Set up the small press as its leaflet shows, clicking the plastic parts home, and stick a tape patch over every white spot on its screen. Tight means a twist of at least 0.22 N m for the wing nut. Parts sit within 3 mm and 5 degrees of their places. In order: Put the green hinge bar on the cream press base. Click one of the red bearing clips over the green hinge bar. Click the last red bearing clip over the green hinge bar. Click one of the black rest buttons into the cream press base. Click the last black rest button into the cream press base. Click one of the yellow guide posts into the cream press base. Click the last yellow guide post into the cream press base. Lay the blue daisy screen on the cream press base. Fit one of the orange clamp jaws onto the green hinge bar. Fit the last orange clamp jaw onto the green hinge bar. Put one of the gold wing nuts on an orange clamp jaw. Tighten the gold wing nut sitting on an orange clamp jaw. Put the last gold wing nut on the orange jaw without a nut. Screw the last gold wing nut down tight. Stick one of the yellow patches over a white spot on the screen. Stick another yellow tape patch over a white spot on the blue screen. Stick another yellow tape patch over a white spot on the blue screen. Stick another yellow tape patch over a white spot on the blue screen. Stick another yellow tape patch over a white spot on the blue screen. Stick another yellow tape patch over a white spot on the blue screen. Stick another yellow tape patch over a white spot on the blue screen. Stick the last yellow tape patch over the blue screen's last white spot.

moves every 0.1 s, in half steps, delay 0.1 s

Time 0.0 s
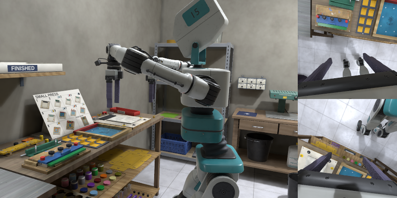C508 R509562656500600500488500401128e576507687 L459552551500600500512500599128e488496483

hold
R500494500 L500494500
R500480500e500482500 L500480500e500482500
R500464500e500464500 L500464500e500464500
R500456500e500456500 L500456500e500456500
R500456500e500456500 L500456500e500458500
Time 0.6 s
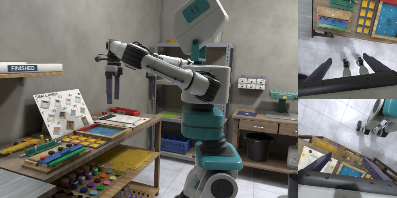C508 R509554656500600500488500401128e576500687 L459544551500600500512500599128e488490483

R500464500e500460500 L500462500e500460500
R500476500e501472502 L500478500e499470498
L500492500
R500500500
hold
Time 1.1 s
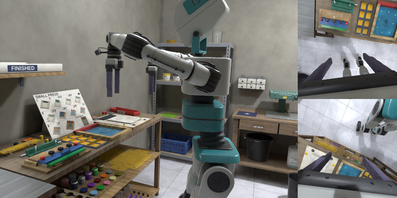C508 R509549656500600500488500401128e576494688 L459539551500600500512500599128e488484483

hold
hold
hold
R498500501500504500500 L500500500
R498504504500510500500
R497508507498516501500
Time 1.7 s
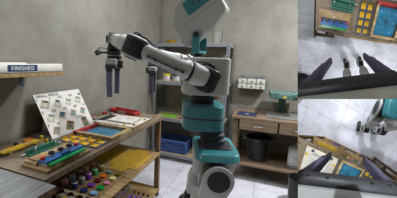C508 R509549657500600500486500401128e576494687 L459539551500600500512500599128e488484483

R495510510499524503500
R493512514499532503500
R493516514498540501500e500524504
R492520517498546501500
R491526520498552504500
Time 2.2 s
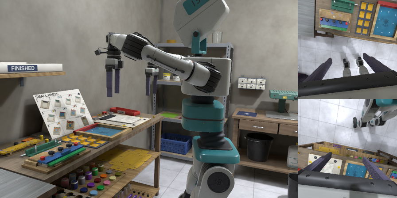C508 R507553660498600499456498410128e577500689 L459539551500600500512500599128e488484482

R491528523498558504500
R493530526497562502500
R492532529497568502500
R494538528497572502500
R497540528496576500500
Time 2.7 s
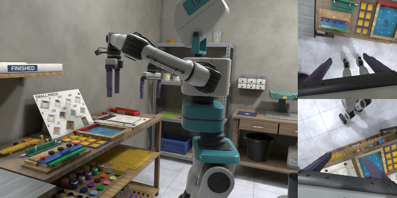C508 R505560666495600498417495445128e578509689 L459539551500600500512500599128e488484483

R498542530497580499500e509538499
R500546529497580499500e512538497
R504548528494582499500e511540495
R507548529494582499500e515544493
R509548525496580498500e513548491
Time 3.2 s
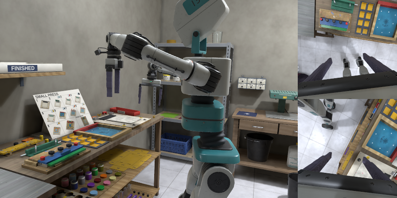C508 R505574675494600498404495527128e582523688 L459539551500600500512500599128e488484482

R511548524498580497500
R512550523498578497500
R516548521498574497500
R517546520498570497500
R518544517500566496500
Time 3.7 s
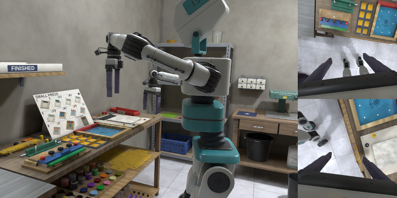C508 R508587681495600498442499581128e585533686 L459539551500600500512500599128e488484482

R516540514501560497500
R515536512501554497500
R515532509501548497500
R514528507501540497500e507526488
R512522507501532497500
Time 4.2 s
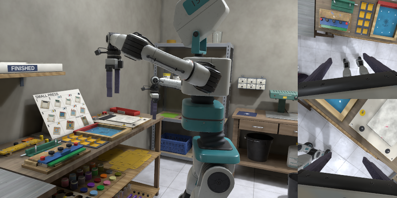C508 R513598685498600500499500600128e589542682 L459539551500600500512500599128e488484482

R510518505501524497500
R508512502501518497500
R504506500500510500500
R501502502
R500500500500500500500
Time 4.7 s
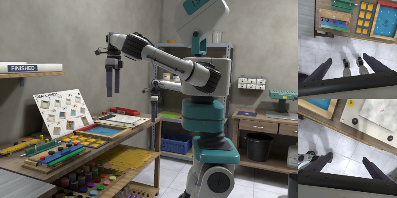C508 R515602686500600500517500599128e590544681 L459539551500600500512500599128e488484483

hold
hold
R500500500500498500460 L504504481
R498500501500498500460 L509506459
R500500500500500500460 L515508431
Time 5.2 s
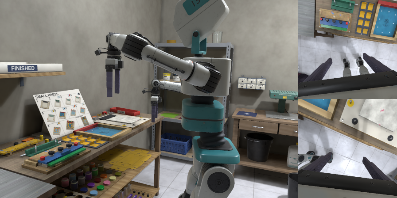C508 R515602686500600500516500599128e589544681 L460539548500600500512500599128e488484478

L522512408
R500500500500500500460 L525514391
R500498500500500500460 L526514381e543518394
R500498500500500500463 L526514378e554518396
L528514377
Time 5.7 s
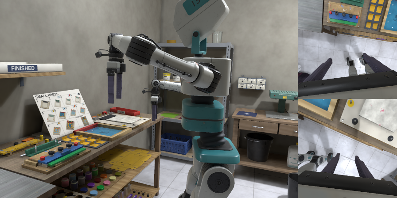C508 R515602686500600500516500599042e590544681 L466543520499600501512499599128e499489449

L528514377
L528514380
L523514392
L520512409
L514508434
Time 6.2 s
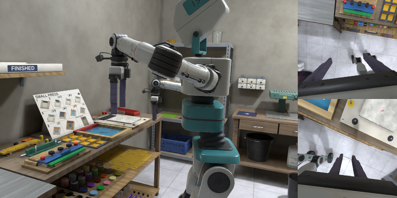C508 R515602686500600500516500599036e590544681 L473547488500600501512499599128e518499428

L508504461
L504502483
hold
hold
E498500
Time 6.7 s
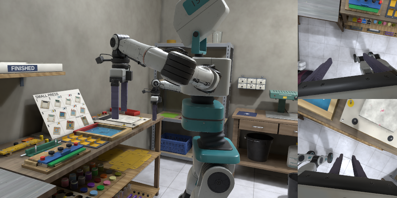C508 R515602686500600500516500599036e590544681 L475548480500600500512500599128e522501425

E481498
E452494
E422490
E405488
E410489
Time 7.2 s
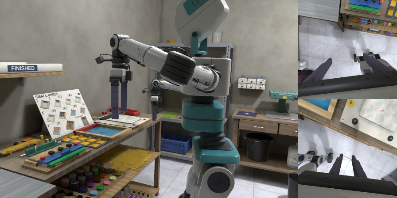C508 R515602686500600500516500599036e590544681 L475548480500600500512500599128e522500425

E436492
hold
hold
hold
hold
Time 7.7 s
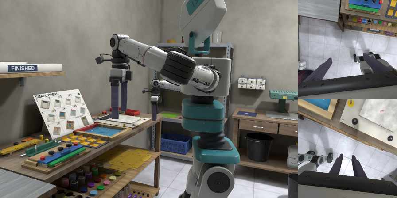C508 R515602686500600500516500599036e590544681 L475548481500600500512500599128e522500425

hold
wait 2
B504500500
B514500500
B527500500
R496502500501500498500 B539500500
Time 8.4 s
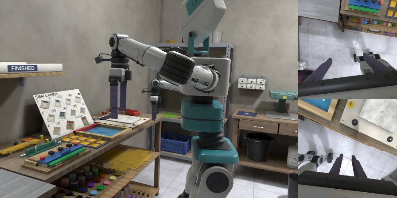C508 R511602686499600500516500599036e584544682 L471547481500600500512500599128e516500426

R497502501 L496502500 B549500499
B556500499
B560500500
B561500500
B560500499
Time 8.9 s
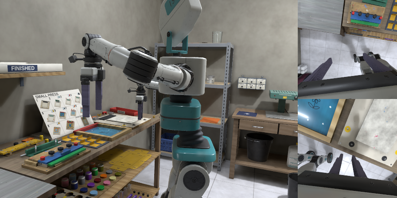C508 R482602690500600500516500599036e553544686 L441548485500600500512500599128e485500430

B556500499
B550500500
B541500500
B530500500
B518500500
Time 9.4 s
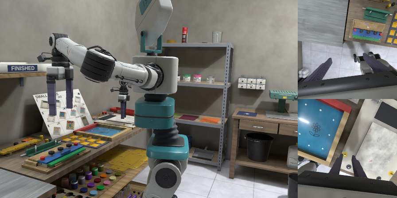C508 R456602694501600500516500599036e530544689 L415548488500600500513500599128e462500433

B507500500
B500500504
B499500512
B500500520
R497500498 B500500528
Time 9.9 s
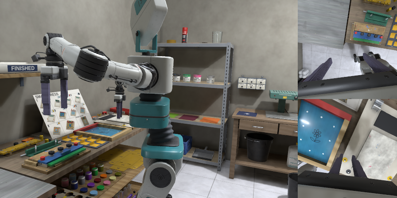C508 R448602693500600500514500599036e521544690 L412548486500600500510500599128e461500432

L501500498 B500500536
B501500543
R500500500 B501500549
B500500555
R498500499 B500500560
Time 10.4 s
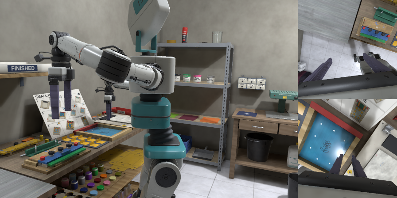C508 R427602680500600500498500600036e498544689 L425548471500600500494500600128e485501424

L501500498 B500500565
B500500570
B500500574
B500500576
B500500578
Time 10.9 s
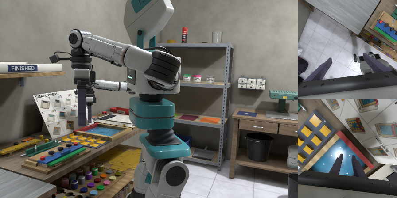C508 R398602652500600500471500596036e463543679 L452548450500600500468500595128e523501421

B500500580
L502500499 B500500581
B500500580
B500500579
B500500578
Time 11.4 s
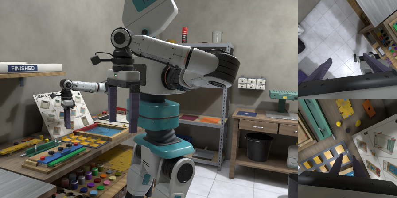C508 R375602611500600501443500582036e428543657 L489548435500600500440500580128e565501430

B500500575
B500500571
B500500567
L498500500 B500500563
B500500558
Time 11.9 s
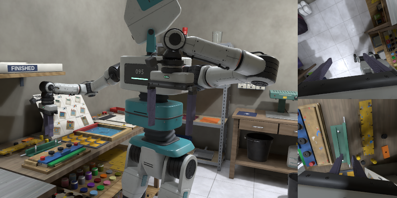C508 R366602570500600501423500563036e405543630 L524548433500600500420500560128e598501449

B500500551
B500500545
R500500502 B500500538
B500500531
L498500500 B500500523
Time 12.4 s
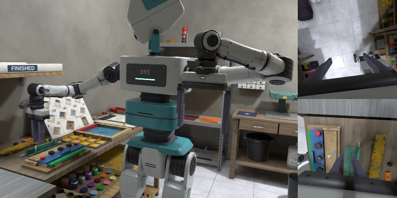C508 R366602544500600501413500548036e395543611 L546548437500600500411500545128e615501464

B500500516
R500502502 L498500500 B500500508
B496500502
B485500499
B471500500
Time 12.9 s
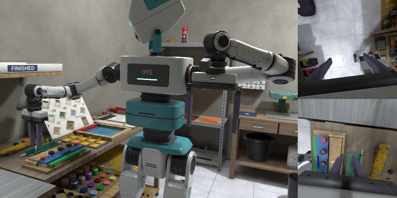C508 R367602539500600501411500545036e394544610 L551548439500600500409500541128e619501469

B459500500
B449500500
B443500501
B441500501
B443500500
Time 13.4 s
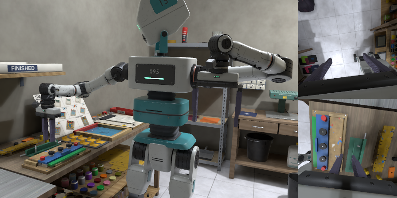C508 R378602563500600500411500545036e406544635 L562548463500600500409500541128e630501495

B449500500
B458500500
B469500500
B482500500
hold
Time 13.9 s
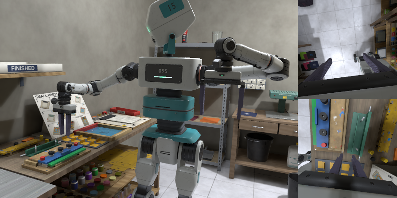C508 R388602585500600500411500545036e415544655 L573548485500600500409500541128e639501514

hold
R482504488 B500500500
R465504479
R445504469
R429506459e470486445
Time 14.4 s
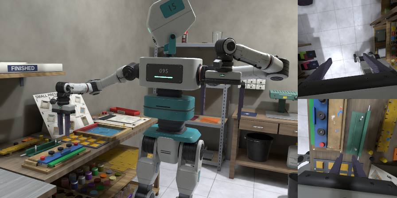C508 R383603582500600501410500545036e410540649 L573548486500600500409500541128e639501514

R421506456e477506432
R423506456e485520424
R438504463
R458504473
R478504486
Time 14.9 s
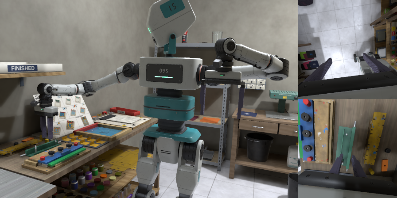C508 R365604572501600501411500545036e406542634 L573548486500600500409500541128e639500514

hold
R498500498
hold
hold
R500502500
R498512498
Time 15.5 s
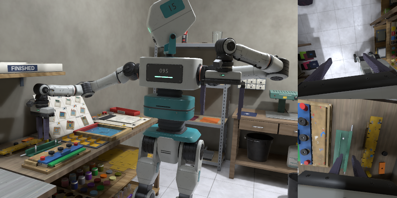C508 R362604570500600500411500545036e406543630 L573548486500600500409500541128e639501514

R497522493
R496530491498502500500
R496534491
R499536496
R498532498
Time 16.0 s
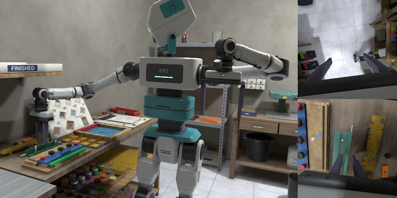C508 R361612568500600500411501545036e407546628 L573548486500600500409500541128e639501514

R500522500
R500512500500500500464
R500508500
R500506498
R500504500
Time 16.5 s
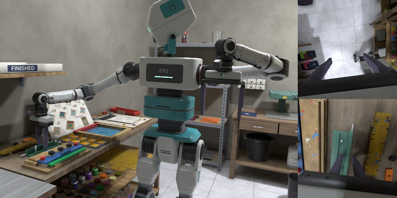C508 R361617568500600500411501546036e408548627 L573548486500600500409500541128e639500514

hold
hold
hold
hold
R500488502
R501474506
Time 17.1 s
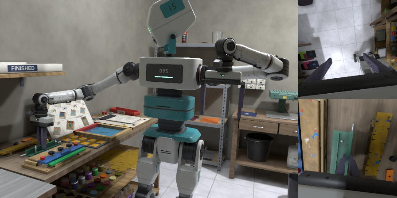C508 R361617569500600500411500545014e408547627 L573548486500600500409500541128e639501514

R502464519
R507460538
R507462556500498500500e500472561
R510470565e503466568
R510476561e502456564
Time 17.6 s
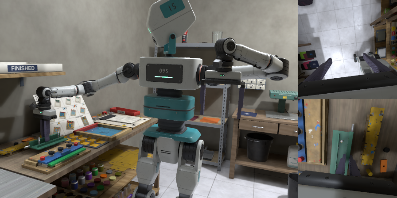C508 R363608580499600500411500545014e407540641 L573548486500600500409500541128e639501514

R508478551
R506482532500498498500
R505488517
R500492508
hold
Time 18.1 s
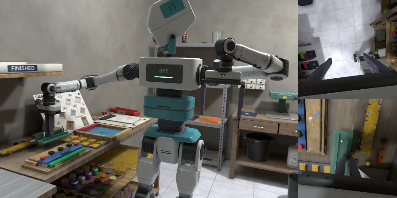C508 R364605588500600500410500544014e408534649 L573548486500600500409500541128e639501514

hold
hold
B498500500
B493500500
R502496502 B486500501
B479500501
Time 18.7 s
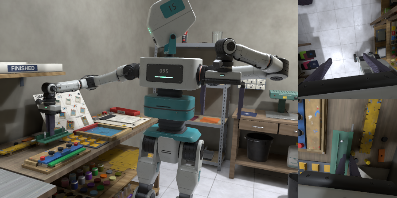C508 R365605591500600500410500544014e409534652 L574548488500600500409500541128e640501517

B472500501
B465500502
B459500502
R502496500 B453500502
B448500502
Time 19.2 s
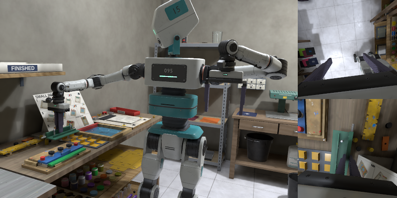C508 R374605609500600500410500543014e417534670 L583548507500600500409500540128e649501537

B444500503
B440500503
B437500503
B434499503
B432499503
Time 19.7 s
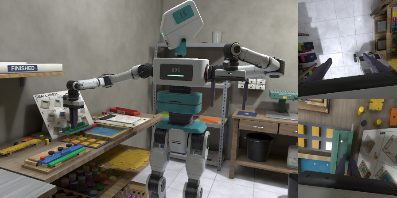C508 R388605638500600500409500542014e431534700 L598548539500600500408500539128e664501569

B431500503
B430500503
B431500503
B432500503
B433500503
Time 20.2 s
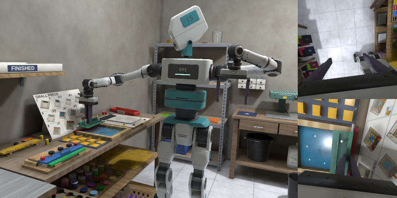C508 R403605672500600500409500541014e445534734 L615548576500600500408500538128e680501606

B436500503
B439500503
B443499503
B448499503
B453500502
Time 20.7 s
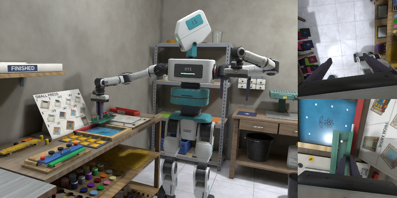C508 R416605701500600500408500540014e457534764 L629548607500600500407500537128e694501639

B458500502
B464500502
B471500502
B478500501
B485500500
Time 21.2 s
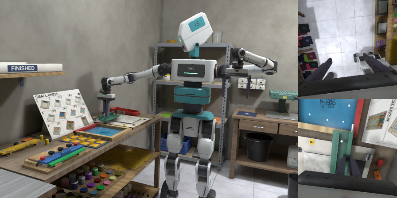C508 R423605717500600500408500539014e464534780 L636548625500600500407500537128e702501657

B492500500
hold
hold
hold
hold
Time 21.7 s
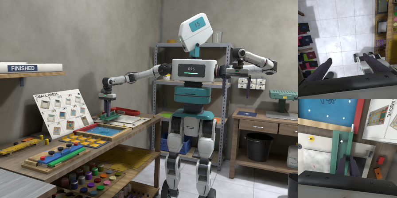C508 R424605719500600500408500539014e465534782 L637548626500600500407500537128e702501658

hold
R495494513
R489490528
R484488546
R479486561
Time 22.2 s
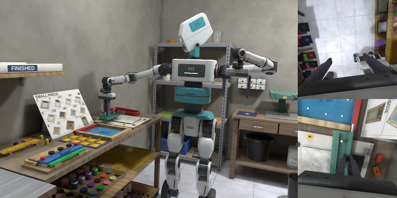C508 R421603725500600499408500539014e466535785 L637548627500600500407500537128e702501658

R472482580500502500500
R466478588
R467480582502502500500
R472484569
R481496553
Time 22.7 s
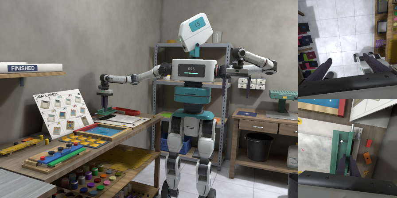C508 R413599747500600500408500540014e472538793 L637548627500600500407500537128e702501659

R487508534
R492514516
R497514505
R500508500
hold
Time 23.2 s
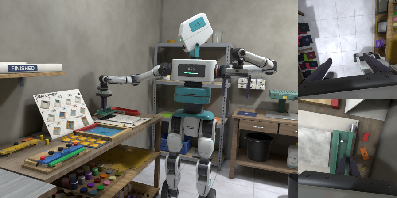C508 R411603752500600500409500540014e473539794 L637548627500600500407500537128e702501659

hold
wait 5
R502494499
hold
hold
R500498500
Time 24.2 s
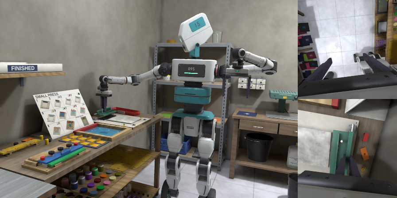C508 R411603752500600500409500540014e473539794 L637548627500600500407500537128e702501659

hold
R499498498498502500500
R499500496496502501500
R499502496493502502500
R499502496493502502500
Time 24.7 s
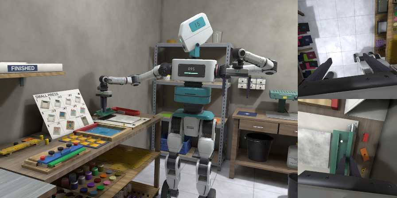C508 R411604751499600497409500542014e474541795 L637548627500600500407500537128e702501659

R500504498
R502506500
R502506500
R501504502
R503502503
